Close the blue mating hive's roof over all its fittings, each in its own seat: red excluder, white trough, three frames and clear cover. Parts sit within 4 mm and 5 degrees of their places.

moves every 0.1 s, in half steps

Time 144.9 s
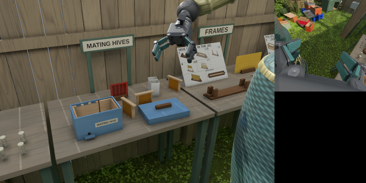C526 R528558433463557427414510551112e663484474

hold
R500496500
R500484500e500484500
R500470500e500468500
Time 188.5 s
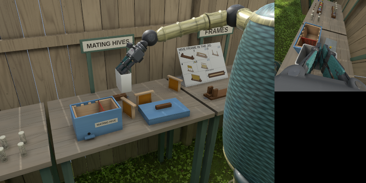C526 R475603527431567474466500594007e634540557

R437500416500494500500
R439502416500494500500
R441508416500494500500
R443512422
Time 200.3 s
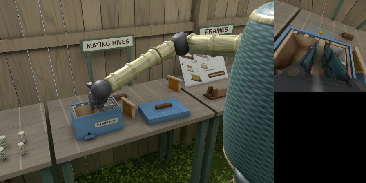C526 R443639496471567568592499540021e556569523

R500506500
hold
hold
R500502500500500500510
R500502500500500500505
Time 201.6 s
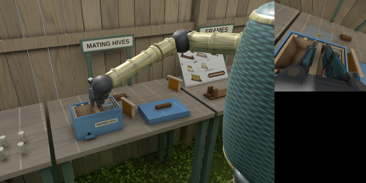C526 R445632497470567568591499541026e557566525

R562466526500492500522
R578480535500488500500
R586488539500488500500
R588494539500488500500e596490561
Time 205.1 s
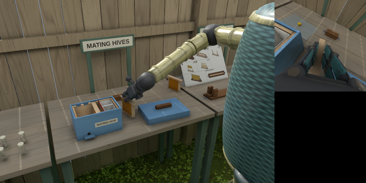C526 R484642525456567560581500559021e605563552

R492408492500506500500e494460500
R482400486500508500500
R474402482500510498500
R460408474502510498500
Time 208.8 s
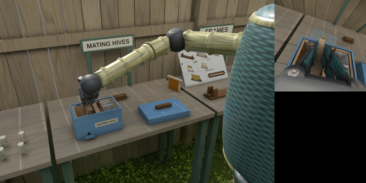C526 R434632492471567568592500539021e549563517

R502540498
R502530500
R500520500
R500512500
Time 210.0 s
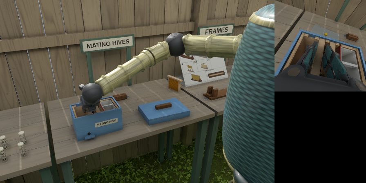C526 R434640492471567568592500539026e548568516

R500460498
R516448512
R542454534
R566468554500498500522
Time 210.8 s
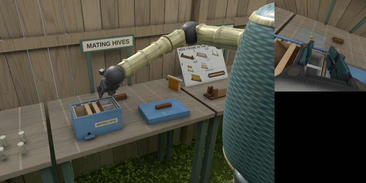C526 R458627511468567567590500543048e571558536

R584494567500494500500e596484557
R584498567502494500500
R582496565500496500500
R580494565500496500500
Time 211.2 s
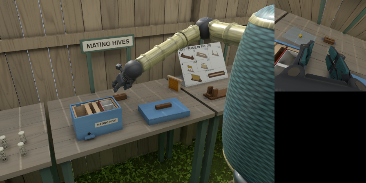C526 R476626526465567566588500547048e592554547

R582498563500496498500
R582500563500496498500
R582500565500494500500
R582500565500494500500
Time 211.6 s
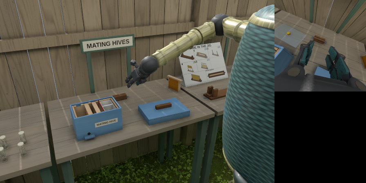C526 R495626540462567564586500550048e615551555

R584498565500496500500
R584500565502496500500
R582500565502494500500
R580500565500494500500e614502501
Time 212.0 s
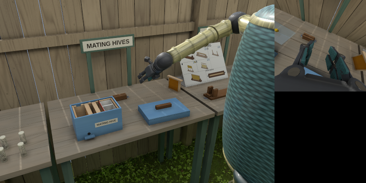C526 R513626555459566563584500554048e640549557

R582502565500496498500
R582502565500496500500
R580504565500494500500
R582502565500494500500
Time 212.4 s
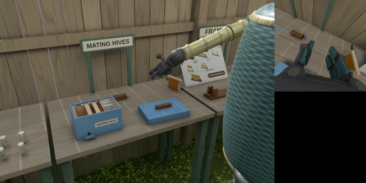C526 R531627569457566561582500557048e664549556

R582502565500496500500
R582504565500496500500
R580504565500494500500
R580504565500494500500
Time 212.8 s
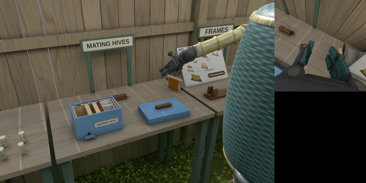C526 R549628584454566560580500561048e686549550

R580506565500496500500e582510467
R580510567502496500500e576510465
R576512565502496498500e568508468
R562512558
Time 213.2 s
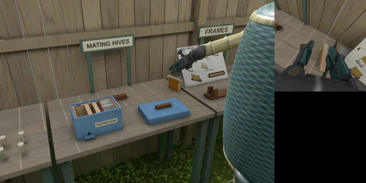C526 R566630598453566559578499563048e703551543

R544512544500498500500
R524510528
R508506508
R502500500
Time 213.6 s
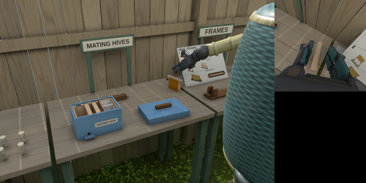C526 R571632603452566558577499564048e707552540

hold
hold
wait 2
R496498498
hold
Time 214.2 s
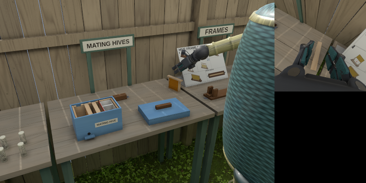C526 R571632603452566558577499564048e707551540

hold
hold
R490520510
R480542520
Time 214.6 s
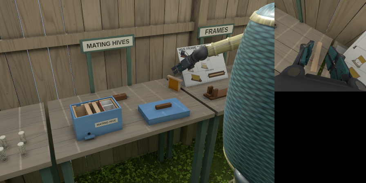C526 R570635605452566558577500564048e706552541

R476556522
R482558518
R490544510
R498526502
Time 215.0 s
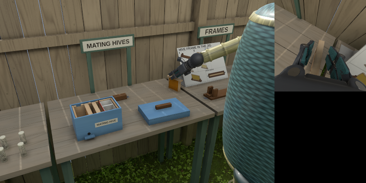C526 R566646609453566558577499564048e698555545

R498510498
R498502496
hold
hold
hold
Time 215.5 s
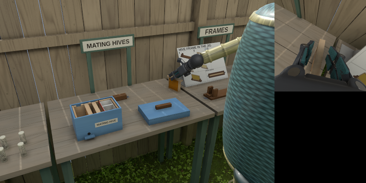C526 R566647608453566558577499564048e697555545

hold
R500498500500500500467
hold
hold
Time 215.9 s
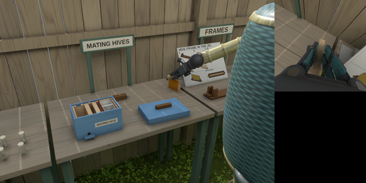C526 R566647609452566558577499564021e698555545

R498500498
hold
hold
R494490494
R486472488
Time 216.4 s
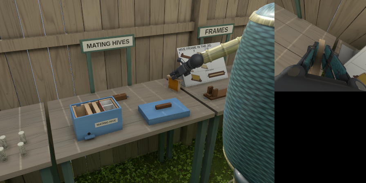C526 R566646608452566558577499564021e697555545

R470456472500502500500
R448454450
R430456434500504500500
R424460431500506500500
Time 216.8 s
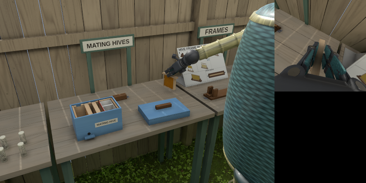C526 R554636597454566559579500562021e692552548

R422464429500506500500e436496524
R422466429500504500500
R424468429500504500500
R422468429500504500500
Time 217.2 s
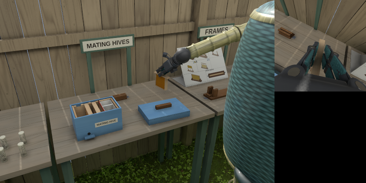C526 R537629581456566561581500559021e678550553

R420468429500506500500
R422470429500506500500
R421472427500506500500
R421470427500504500500
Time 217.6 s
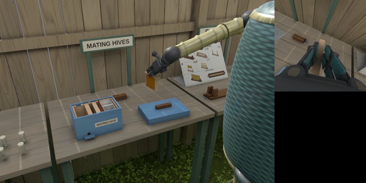C526 R520622566459566563583500555021e657547557

R421472427500504500500e402492507
R422474429500506500500e400494503
R422476429500506500500e392494497
R419474427500504500500e394492493
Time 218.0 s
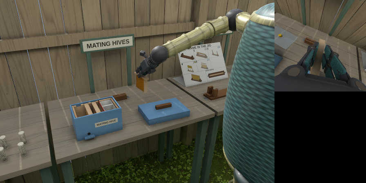C526 R503617550461566564586500552021e635546557

R421474427500504500500e392490487
R421474427500506500500e392492483
R421476427500506500500
R420478429
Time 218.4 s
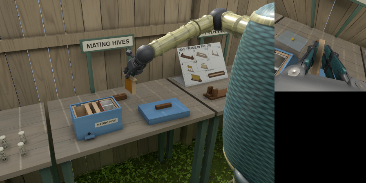C526 R485612534464566566587500548021e611544553

R419480427502504500500
R421478427500506500500
R419478427500506500500
R421480427500504500500
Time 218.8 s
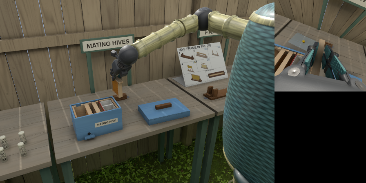C526 R468607518467566567589499545021e588542545

R421484427500504502500
R419484427500504502500e408508447
R419486425500504500500
R419490425500504500500
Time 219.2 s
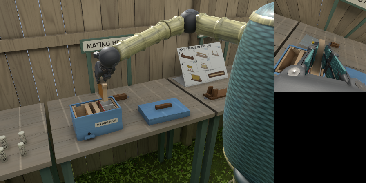C526 R450604502470566568591499541021e567543533

R421494427502504500500
R424500429
R436510438500502502500
R456520458
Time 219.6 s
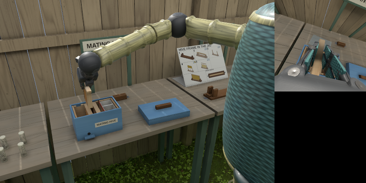C526 R435605488471566569592499539021e549545518

R476520478
R492512494
hold
hold
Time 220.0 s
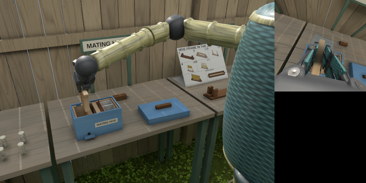C526 R433607486471566569592500539021e546547515

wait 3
R502500500
hold
R502500500
hold
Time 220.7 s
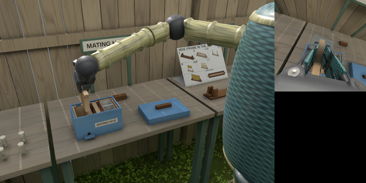C526 R433608486471566569592500539021e547547515

hold
R480502506
R460508512
R458520510
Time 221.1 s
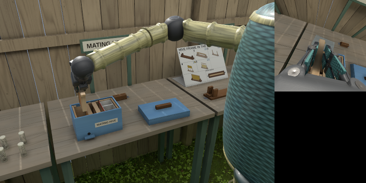C526 R428609488471566569592499539021e545548513

R470530508
R486532504
R496530502
R500538500
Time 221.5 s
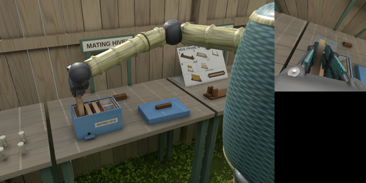C526 R425616489471566569592500539021e542552510

R500548498
R500558498
R500564498
R502566498
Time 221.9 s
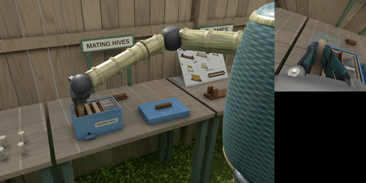C526 R425629489471566569592500539021e542558509

R502558498
R500544500
R500530500
R502520498
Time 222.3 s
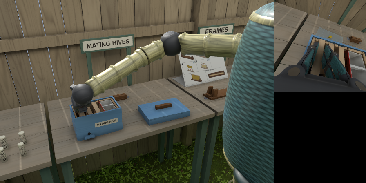C526 R425638489471566569592500539021e541564508

R502514500
hold
R500504500
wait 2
R500504500500500498510
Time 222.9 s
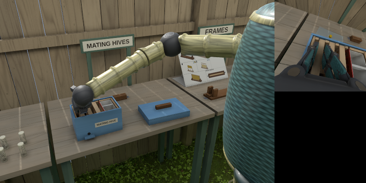C526 R425639489470566569592500539021e541565507

R500504500500500498505
hold
hold
R500486502
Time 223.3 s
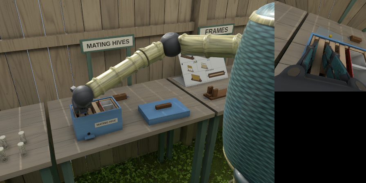C526 R425640489471566569592499540026e541565507

R500460502
R504444514500494500500
R510446536500484500500
R516460558500474500522
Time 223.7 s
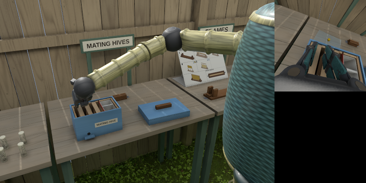C526 R426630492467566568590499545026e545559513

R518478568500468502500
R518492570500464502500
R516500570500464500500
R516504570500464500500
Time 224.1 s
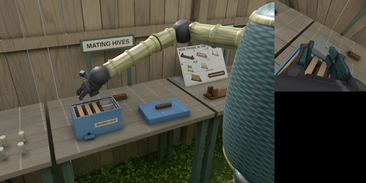C526 R430627507451565557575499566048e560553528

R514506570500462500500e578500559
R512512570498462500500e576504553
R510518570498464502500
R508522568500464502500
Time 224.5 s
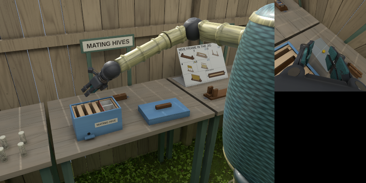C526 R433630522437565542555500584048e576553539

R506530566500462500500
R500536562500462500500
R496544558498464500500
R490554548498464500500
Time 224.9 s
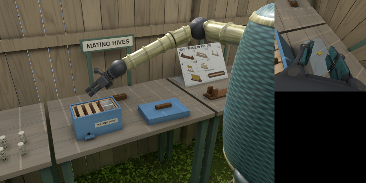C526 R433637536428565523530500595048e584554544

R484560538500464502500
R480558526500470502500
R480548514500482500500
R484532506
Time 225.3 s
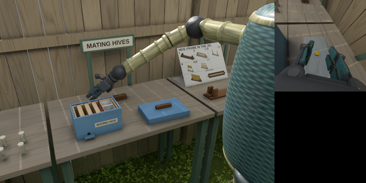C526 R429649543424564507509500600048e577551540

hold
R500502500500500500500
hold
hold
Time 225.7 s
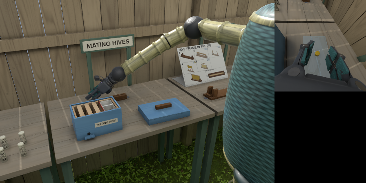C526 R429651543424564506508500600048e576552539

R482520500
R468540502
R464554500
R468554502
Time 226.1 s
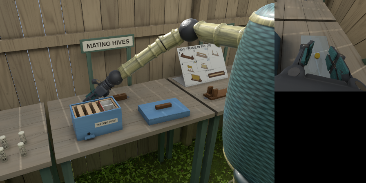C526 R423658543424564506508500600048e568555534

R482542502
R494526500
R500514500
hold
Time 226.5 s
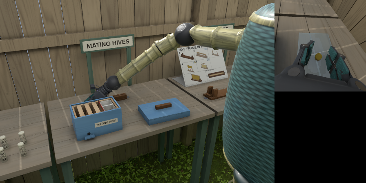C526 R421665543424564506508500600048e563559530

hold
hold
hold
hold
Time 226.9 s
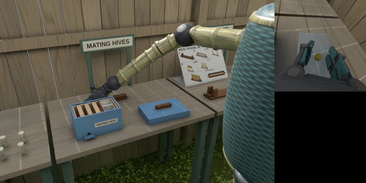C526 R421665543424564506508500600048e563559530

R500500500500500500465
hold
hold
R500498500
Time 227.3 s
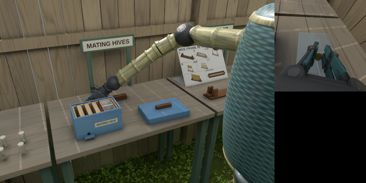C526 R421665543424564506508500600021e563559530

hold
hold
R500486500
R500462500
R502434496500498500500
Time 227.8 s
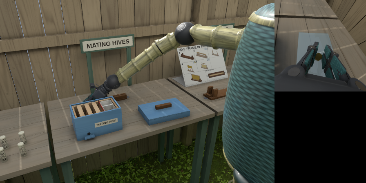C526 R421661544424564506508500600021e563556530

R504408488500496500500e472370472
R508396482500494498500e468350458
R514386472500494498500e480350460
R520392462500494498500e512384484
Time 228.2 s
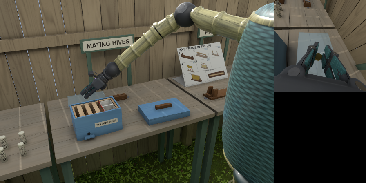C526 R422642541424565504505500600021e560531525

R526394444500494500500e554426524
R536410432498494500500e578470549
R539438412500492502500
R541458406500492502500
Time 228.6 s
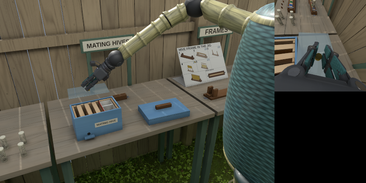C526 R429623526424565501501500600021e575524535

R541478400500492502500
R541496398500492502500
R541510402500494502500
R537518418498496500500
